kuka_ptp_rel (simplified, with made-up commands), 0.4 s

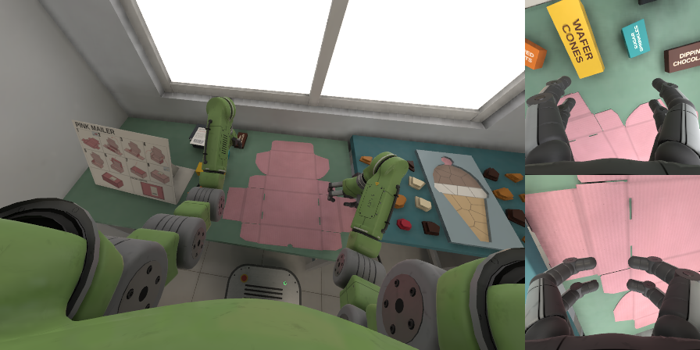R joints 20 -18 57 72 133 150 19, 445 -268 871, 2 24 -97, 9 97 24, 39, tips 18 -28 130, 18 28 130, -18 28 130, -18 -28 131. L joints 0 30 6 81 108 157 -91, 592 212 911, 3 7 -100, 93 -37 0, 117, tips 18 65 147, 18 -68 147, -18 -67 147, -18 68 147. Torso joints 724. Base. Head 6 58. Camera 104 7 1556, 53 6 -85, 11 -99 0

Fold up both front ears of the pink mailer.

R: PTP_REL {A1 -0.04, A2 -0.30, A3 0.48, A4 0.03, A5 -0.41, A6 0.46, A7 -0.04}
R: GRIP(39.5)
L: PTP_REL {A1 -0.49, A2 -4.97, A3 2.83, A4 3.23, A5 -0.68, A6 5.54, A7 -17.46}
L: GRIP(90.4)
L: SET_thumb({thumb_x 0.0, thumb_y -6.3, thumb_z 0.3})
L: SET_index({index_x 0.0, index_y 13.8, index_z 0.3})
L: SET_middle({middle_x 0.0, middle_y 13.5, middle_z 0.3})
L: SET_ring({ring_x 0.0, ring_y -12.3, ring_z 0.3})
SET_torso({t1 -1.9})
